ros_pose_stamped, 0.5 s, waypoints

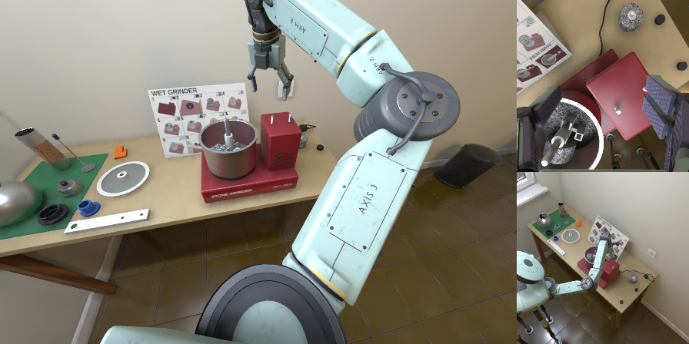R 801 52 1118, 29 -8 -95, -26 -96 0, 96. Base. Head 8 47. Camera 235 11 1344, 68 9 -73, 14 -99 0
pose: {position: {x: 0.8011, y: 0.0523, z: 1.1178}, orientation: {x: 0.980, y: -0.132, z: 0.149, w: 0.021}}
gripper: {position: 0.0962}
base: {forward: 0.0000, left: 0.0000, turn_left: 0.000}
head: {pan: 0.139, tilt: 0.821}

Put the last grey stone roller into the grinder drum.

pose: {position: {x: 0.8866, y: -0.0460, z: 1.0855}, orientation: {x: 0.960, y: -0.018, z: 0.279, w: -0.020}}
base: {forward: 0.0000, left: 0.0001, turn_left: 0.000}
head: {pan: 0.140, tilt: 0.820}
